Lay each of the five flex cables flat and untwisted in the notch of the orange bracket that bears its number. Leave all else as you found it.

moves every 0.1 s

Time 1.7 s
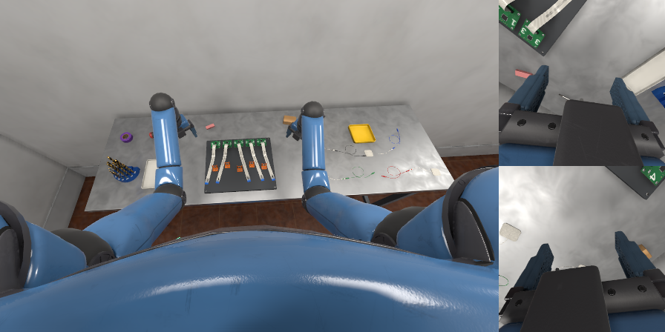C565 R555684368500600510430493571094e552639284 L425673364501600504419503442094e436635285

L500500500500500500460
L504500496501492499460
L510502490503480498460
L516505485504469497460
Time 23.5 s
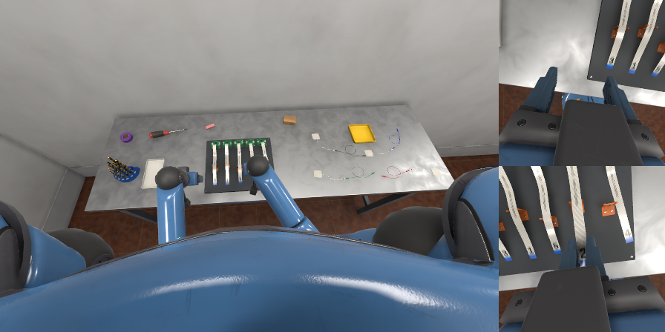C565 R503689334497593537600500508015e549648247 L437680319498593536600500505070e444646221

R496502499
hold
hold
hold
hold
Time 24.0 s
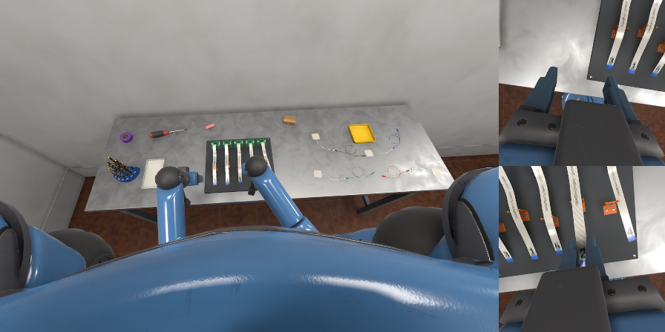C565 R502689334498593537600500506015e548648248 L437680319498593536600500505070e444646221

R500512501
R500524502
R501531502
R501532502
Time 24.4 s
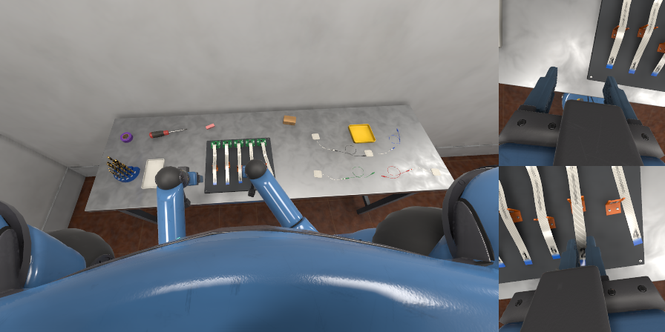C565 R502696335498593537600500506015e549648247 L437680319498593536600500505070e444646221

R500525502
R499517502501500500510
R500509501
hold
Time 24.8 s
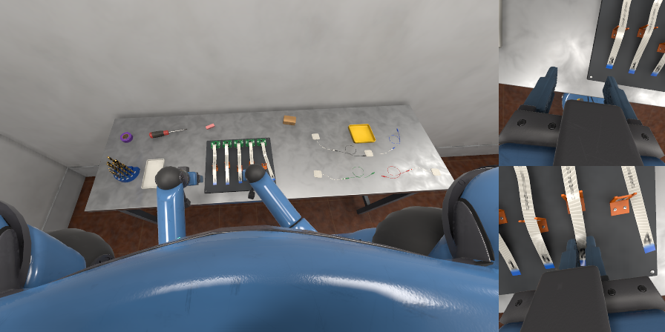C565 R502707336498593538600500506015e549648248 L437680319498593536600500505070e444646221

hold
hold
hold
hold
hold
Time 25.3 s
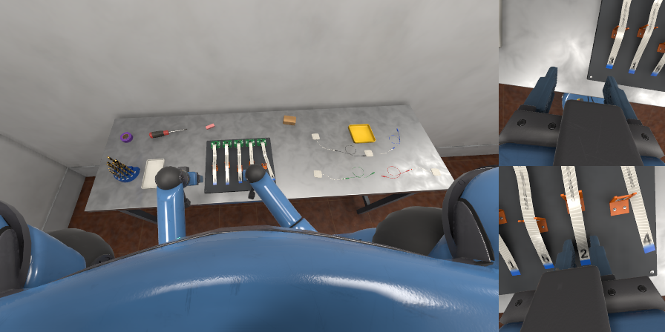C565 R502707335498593538600500506025e549648248 L437680319498593536600500505070e444646221

R502492500
R506485501500499500500
R520486502499495500500
R534492504499492500500
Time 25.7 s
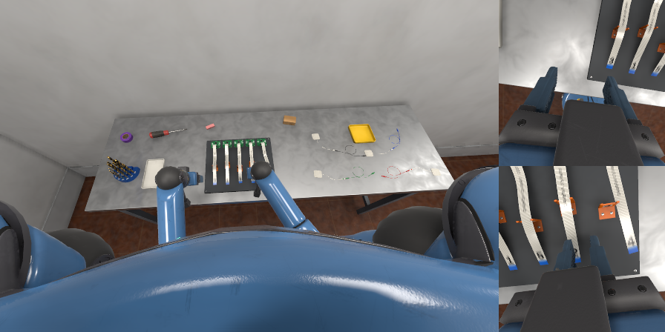C565 R508702336496593537599500511025e550648246 L437680319498593536600500505070e444646221

R542499504499491500500
R543505504499490500500
R533511503500492499500
R521515503500495499500
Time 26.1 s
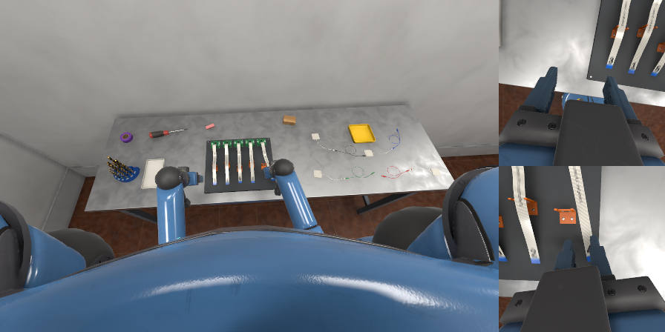C565 R524705338491593535597500524025e552648241 L437680319498593536600500505070e444646221

R509515501
R503512500
R500506500
R500502500
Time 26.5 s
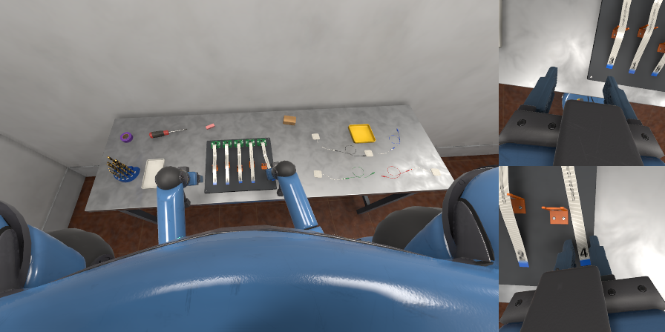C565 R526709338491593535597500525025e552648241 L437680320498593536600500505070e444646221

hold
hold
R500502500500500500489
hold
hold
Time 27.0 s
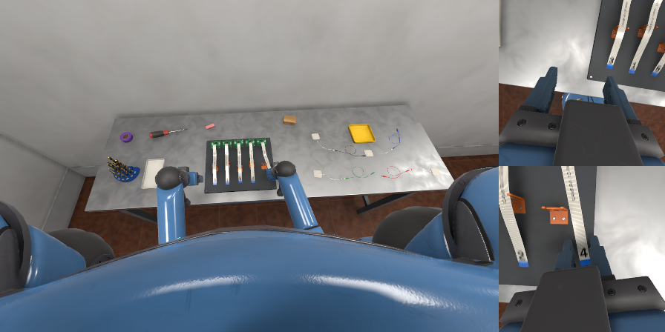C565 R526708338491593535597500525025e552648241 L437680320498593536600500505070e444646222

R500501500
R500500500
R500492500
R500482499
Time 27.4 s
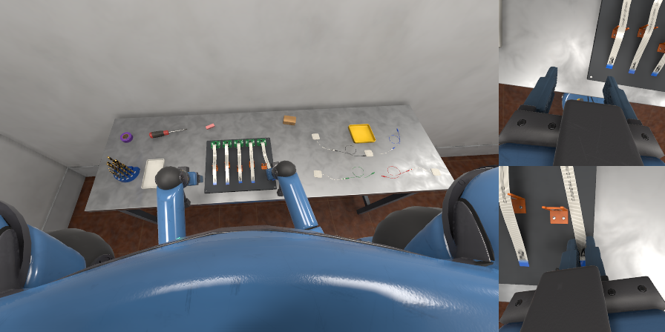C565 R526707338491593535597500525014e552648240 L437680319498593536600500505070e444646221

R500471498
R500463496
R499466496500501500500
R496474497499503500500
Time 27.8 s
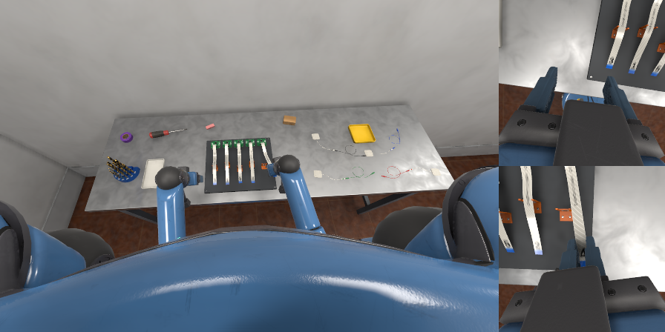C565 R526693337491593535597500524014e552648239 L437680320498593536600500505070e444646222

R489484498499507500500
R483493498500511500500
R482502497500511500500
R485507497500509500500
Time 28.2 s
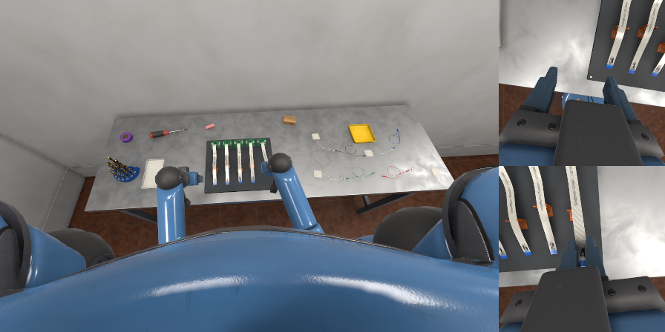C565 R520689335496593536599500511014e552648241 L437680319498593536600500505070e444646221

R492506498500505500500
hold
R500500500
hold
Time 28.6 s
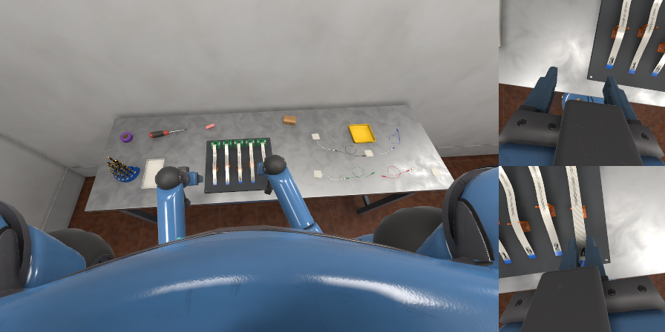C565 R518691335498593536600500506014e552648242 L437680319498593536600500505070e444646221

R500502500
R500511501
R500520502
R500526502
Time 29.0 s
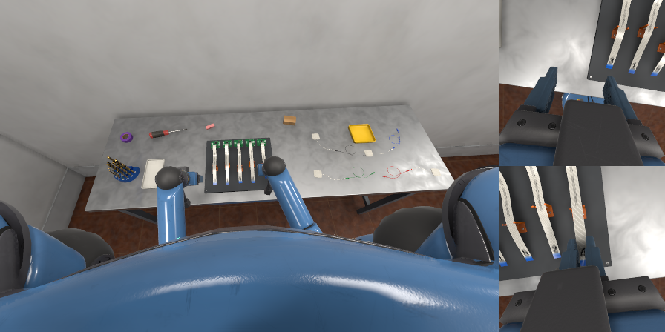C565 R518696335498593536600500506014e552648242 L437680319498593536600500505070e444646221

R500527502501500500500
R500523502
R499516502500500500511
R500508501
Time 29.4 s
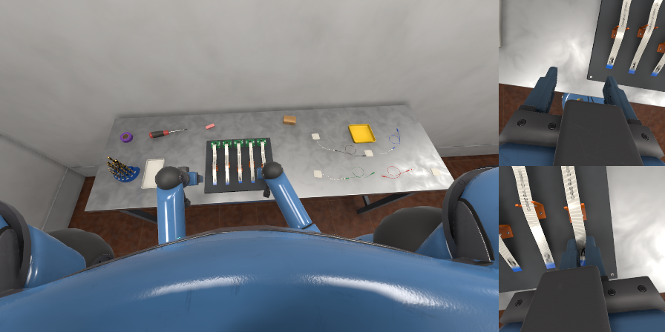C565 R517706336498593536600500506014e551648243 L437680319498593536600500505070e444646221

hold
hold
hold
hold
